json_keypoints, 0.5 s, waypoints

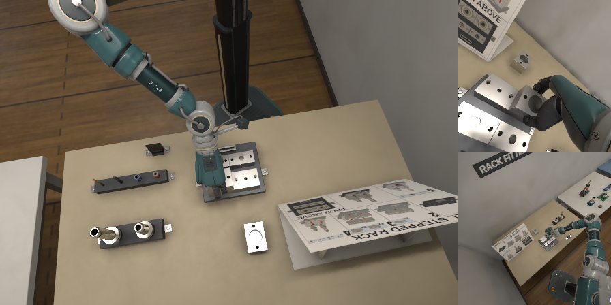R 413 -467 99, -1 -1 -100, 87 -49 -1, 50, tips 16 13 125, 24 78 125, 7 78 125, -10 43 56, -22 42 50. Base. Camera 630 -553 869, -32 20 -93, 63 78 -5
{"arm": {"points": [414.6, -466.0, 218.5, 382.9, -450.1, 98.7, 443.4, -484.4, 98.3], "thumb": [16.1, 13.3, 124.5], "index": [24.4, 77.9, 125.5], "middle": [6.7, 77.8, 124.9], "ring": [-9.9, 43.1, 56.1], "little": [-21.9, 41.7, 50.5]}, "base": [0.0, 0.0, 0.000]}

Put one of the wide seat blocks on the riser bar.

{"arm": {"points": [415.1, -466.6, 213.7, 380.7, -449.3, 94.1, 445.4, -486.0, 93.3], "thumb": [16.0, 10.5, 124.6], "index": [24.4, 79.7, 125.6], "middle": [6.5, 79.6, 125.1], "ring": [-10.0, 42.9, 56.0], "little": [-21.5, 41.8, 50.4]}, "base": [0.1, 0.0, 0.000]}
